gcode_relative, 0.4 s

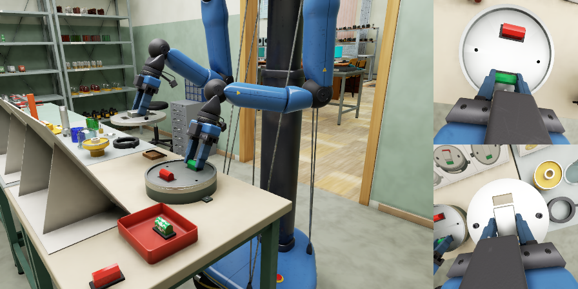R 401 -257 187, 42 -8 -91, -19 -98 0, 44. L 403 28 65, 43 -3 -90, -5 -100 0, 43. Base. Camera 961 672 399, -68 -66 -31, -69 72 -2

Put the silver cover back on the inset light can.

T1 G91 G1 X0.0 Y0.0 Z0.0 A0.0 B0.0 C0.0 S35.0
T2 G91 G1 X0.8 Y-0.5 Z0.4 A0.2 B-0.1 C0.0 S61.9
